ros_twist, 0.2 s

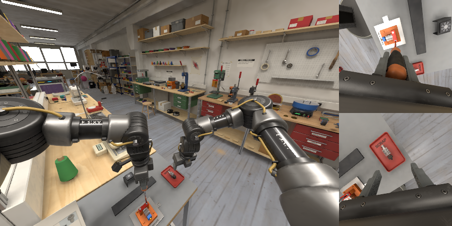R 541 -264 147, 31 0 -95, 0 -100 0, 70. L 475 -49 211, 0 0 -100, 99 -13 0, 30. Base. Camera 136 -34 673, 85 -33 -40, -36 -93 0

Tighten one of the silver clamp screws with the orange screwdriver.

right_twist: {linear: {x: 0.000, y: 0.000, z: 0.000}, angular: {x: 0.00, y: 0.00, z: 0.00}}
right_gripper: {position: 0.070}
left_twist: {linear: {x: 0.003, y: 0.002, z: -0.002}, angular: {x: 0.00, y: 0.00, z: 2.07}}
left_gripper: {position: 0.000}
cmd_vel: {linear: {x: 0.000, y: 0.000}, angular: {z: 0.00}}
